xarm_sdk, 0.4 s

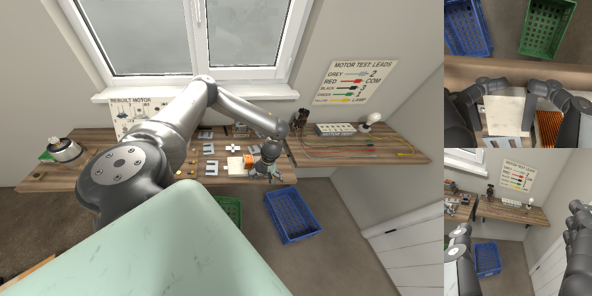R 472 -407 465, 75 65 -13, 65 -66 38, 126, tips 0 -75 145, 23 74 147, 0 74 147, -23 74 147. L 498 234 26, 0 0 -100, -79 61 0, 23, tips 0 21 129, 23 -102 129, 0 -20 131, -23 -100 131. Base. Head 50 47. Camera 105 59 674, 43 52 -74, 77 -64 0
right.set_servo_cartesian([472.3, -406.5, 465.3, 108.9, -66.3, 113.7])
right.set_gripper_position(850)
right.move_thumb(0.0, -75.3, 145.1)
right.move_index(23.0, 73.6, 146.7)
right.move_middle(0.0, 73.6, 146.7)
right.move_ring(-23.0, 73.6, 146.7)
left.set_servo_cartesian([498.3, 234.3, 25.9, -179.9, 0.0, -127.7])
left.set_gripper_position(157)
left.move_thumb(0.0, 21.3, 128.5)
left.move_index(23.0, -102.1, 129.3)
left.move_middle(0.0, -19.6, 130.8)
left.move_ring(-23.0, -100.2, 131.4)
base.move(0.0, 0.0, 0.0)
head.move(50.4, 47.5)

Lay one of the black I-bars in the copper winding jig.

right.set_servo_cartesian([471.9, -405.8, 465.8, 108.8, -66.2, 113.8])
left.set_servo_cartesian([512.3, 252.1, 24.2, -179.8, -0.1, -127.7])
left.set_gripper_position(154)
left.move_thumb(0.0, 21.2, 128.6)
left.move_index(23.0, -102.2, 129.1)
left.move_middle(0.0, -19.6, 130.4)
left.move_ring(-23.0, -103.8, 127.7)
